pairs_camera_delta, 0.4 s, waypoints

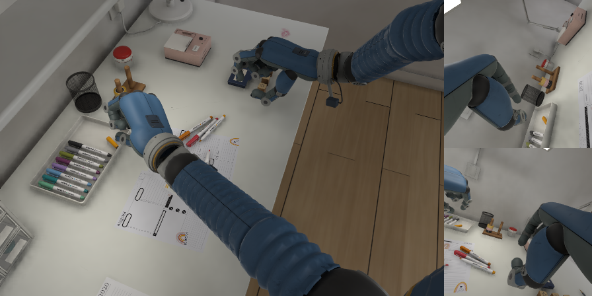R 69 -174 1083, -58 39 72, -68 -72 -17, 20, tips 29 42 176, 31 107 178, 10 70 120, -19 64 106. L -261 -56 993, -68 13 72, 12 99 -6, 9, tips 26 -50 198, 29 -100 200, 11 -70 120, -19 -65 106. Camera 897, 1 -59 -81

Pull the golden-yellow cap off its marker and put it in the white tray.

R: position x=+0 y=+0 z=+0 rotation rx=+0.1 ry=+0.1 rz=+0.1 grip=-1 thumb thumb_x=+0 thumb_y=+0 thumb_z=+0 index index_x=-1 index_y=+1 index_z=+0 middle middle_x=+0 middle_y=+0 middle_z=+0 ring ring_x=+0 ring_y=+0 ring_z=+0 | L: position x=+35 y=+15 z=-61 rotation rx=+11.0 ry=+6.1 rz=-11.5 grip=+1 thumb thumb_x=+0 thumb_y=+0 thumb_z=+0 index index_x=+0 index_y=+1 index_z=+0 middle middle_x=+0 middle_y=+0 middle_z=+0 ring ring_x=+0 ring_y=+0 ring_z=+0
